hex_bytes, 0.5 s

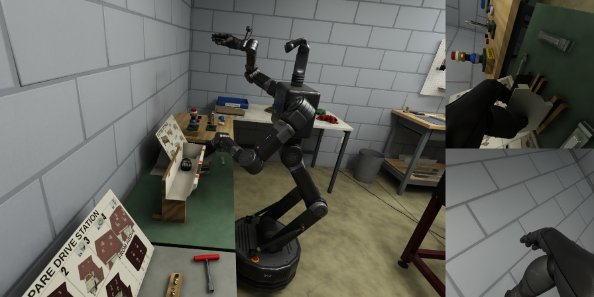R -40 -4 1627, -95 15 -28, -32 -35 88, 96, tips 15 -12 123, 21 106 124, 4 106 125, -13 107 122, -28 104 102. L -51 677 1403, -56 83 1, -3 -1 -100, 0, tips 16 -40 124, 23 -52 125, 9 -51 125, -9 -40 59, -21 -40 53. Base. Camera 772, 4 40 92, 100 -9 0

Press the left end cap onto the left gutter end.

7FD80480280080080000080080080080080080080080080080080080080080080085497B72381C867813FFF8008008008008008008008008007F57EC7DD7FC7F67F2800800800
